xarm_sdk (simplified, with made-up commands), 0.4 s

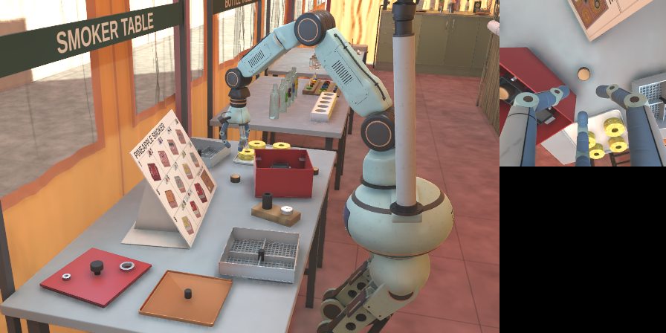R 482 -188 146, 1 0 -100, 56 -83 1, 47, tips 0 -32 147, 27 16 147, -28 16 147. Base. Camera 46 1593 785, 20 -91 -37, -97 -22 2
arm.set_servo_cartesian([482.0, -187.7, 146.3, 179.6, -0.1, 34.2])
arm.set_gripper_position(283)
arm.move_thumb(0.0, -31.6, 146.5)
arm.move_index(27.3, 15.9, 146.7)
arm.move_middle(-27.6, 15.9, 146.9)
base.move(0.0, 0.0, 0.0)

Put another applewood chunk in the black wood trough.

arm.set_servo_cartesian([487.7, -186.3, 104.0, 179.6, -0.1, 34.2])
arm.set_gripper_position(287)
arm.move_thumb(0.0, -31.7, 146.5)
arm.move_index(27.3, 16.4, 146.8)
arm.move_middle(-28.0, 16.0, 146.8)
